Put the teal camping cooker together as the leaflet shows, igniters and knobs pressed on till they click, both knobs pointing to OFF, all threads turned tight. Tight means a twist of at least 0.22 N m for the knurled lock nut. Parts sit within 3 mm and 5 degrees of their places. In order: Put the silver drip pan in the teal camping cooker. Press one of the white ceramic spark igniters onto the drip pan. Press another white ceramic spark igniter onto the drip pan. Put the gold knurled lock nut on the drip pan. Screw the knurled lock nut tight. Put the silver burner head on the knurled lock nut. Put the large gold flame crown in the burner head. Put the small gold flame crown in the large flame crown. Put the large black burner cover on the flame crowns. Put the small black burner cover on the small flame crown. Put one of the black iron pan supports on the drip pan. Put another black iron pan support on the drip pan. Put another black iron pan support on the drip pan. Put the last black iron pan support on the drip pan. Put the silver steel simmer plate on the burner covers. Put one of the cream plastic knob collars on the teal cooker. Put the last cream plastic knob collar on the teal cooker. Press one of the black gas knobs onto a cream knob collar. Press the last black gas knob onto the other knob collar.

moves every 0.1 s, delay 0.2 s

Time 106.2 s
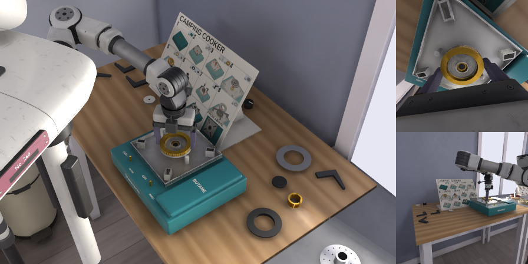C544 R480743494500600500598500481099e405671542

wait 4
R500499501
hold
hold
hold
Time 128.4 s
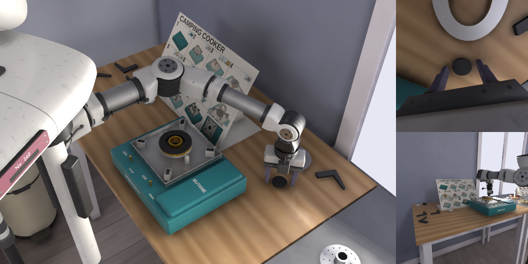C544 R558766478500600500598501481065e475691508

hold
R500500501500500500460
R500500500500500500460
R500500500500500500460
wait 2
R500500500500500500460
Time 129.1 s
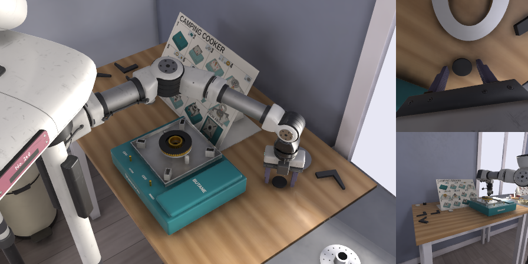C544 R558767478500600500598500481051e475691508

R500500500500500500490
R500500500500500500490
R500500500500500500490
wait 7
R500489500
R500477500
R500466501
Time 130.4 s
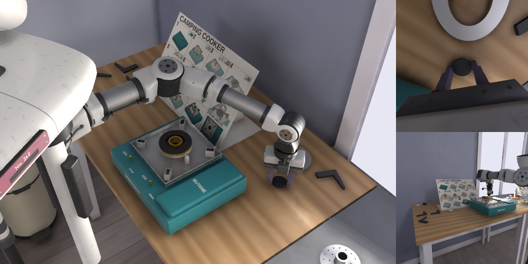C544 R558766478500600500598501481043e475691508

R496463501
R483461504
R468464508500499500500
R457472511
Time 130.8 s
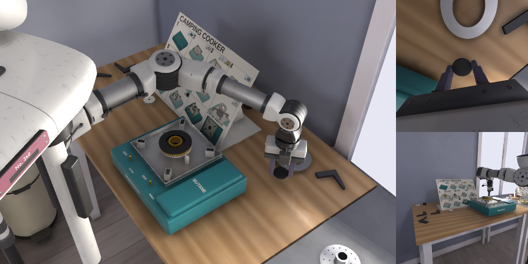C544 R557755478500600500598500481043e474685510

R451480511
R448486512
R447489512
R446491512
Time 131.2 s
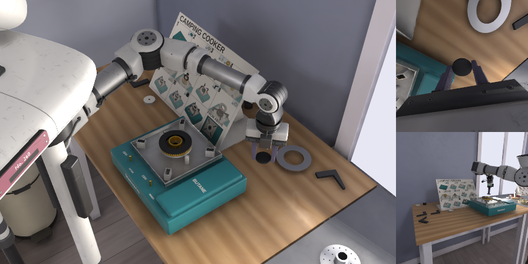C544 R538742482500600501598500481043e457674524

R446491512499500500500
R446490513
R446490513
R447491513e449487514
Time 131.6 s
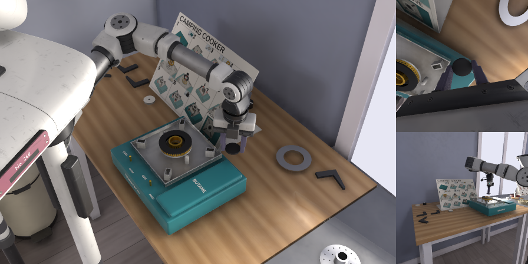C544 R516738486501600500598499481043e437669534

R447491512
R448493512
R452496511
R463501508
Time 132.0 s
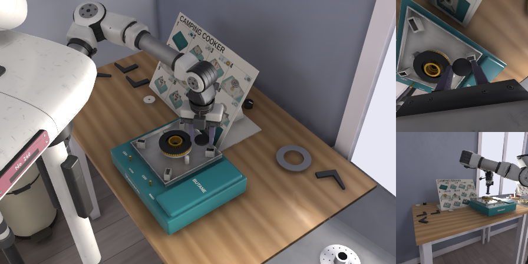C544 R494734491501600501598499481043e415665539

R475505505
R487505503
hold
hold
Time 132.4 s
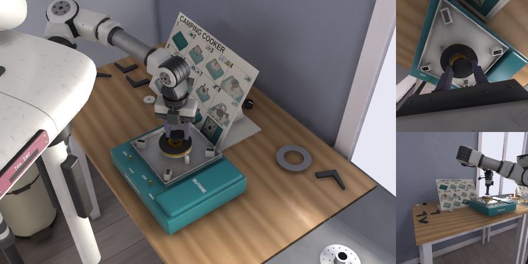C544 R480735494500600500598500481043e403665540

hold
R500502499
R501505499
R501507499
R500507499
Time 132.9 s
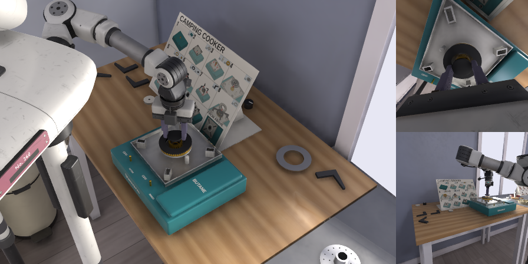C544 R479736494500600500598500481043e403666540

R500507500
R500506500
R500504500
hold
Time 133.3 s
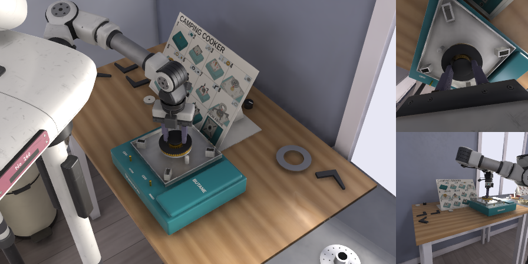C544 R480739494500600500598500481043e404667541

hold
R500501500499500500513
hold
hold
hold
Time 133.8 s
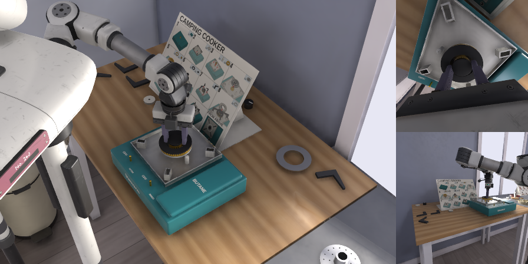C544 R480739494500600500598500481043e404667541

hold
hold
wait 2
R499492502500498500500
R497484506498496501500
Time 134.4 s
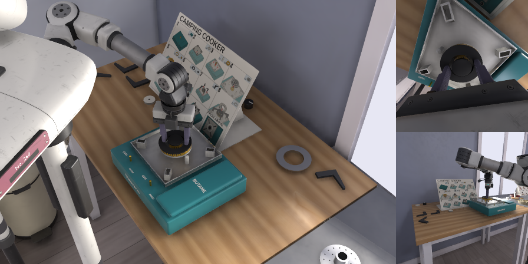C544 R480739494500600500598500481056e404667541

R493486516496491501500
R488494527494486501484
R486499533493483500500
R485500534492482500500
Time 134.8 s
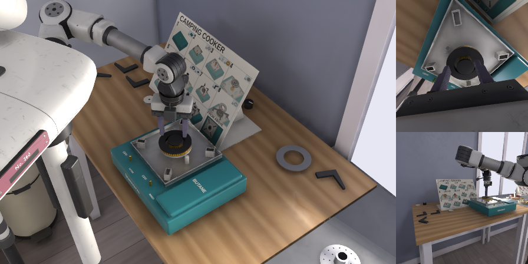C544 R478735498499600496600500490056e400666540

R485500534492482500500
R486500535492482499500
R486500535493482499500
R486500535493482498500
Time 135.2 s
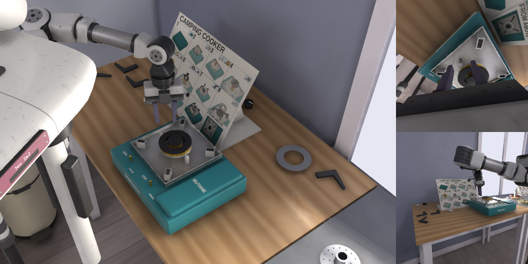C544 R471734514503598483598500519040e380672539

R487500535493482498500
R487500536493482497500
R487500535493482497500
R487500536494482496500
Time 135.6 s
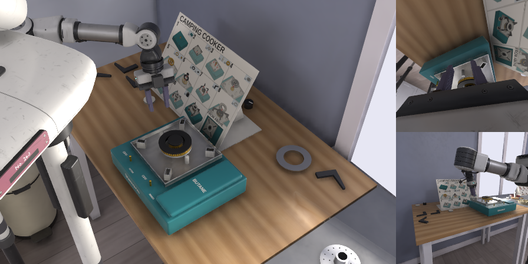C544 R465734529512596475590500544040e368677536

R487500536494482496500
R487500536494482496500
R488499536494482495500
R488499536495482494500
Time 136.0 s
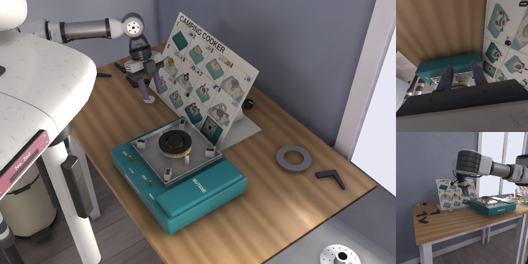C544 R460734542523593471577500563040e361681533

R488499537495482494500
R487500537496482494500
R488500538496482494500
R488499538496482494500
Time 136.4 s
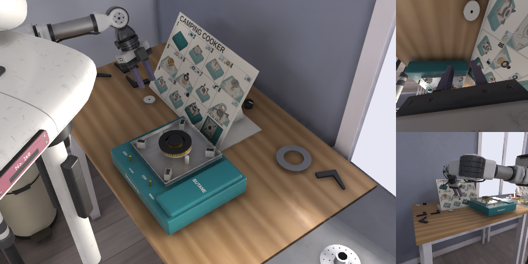C544 R454734557539588472559500581040e354686530

R488499538497482493500
R488499538498482493500
R488500538498482493500
R488499539498482493500
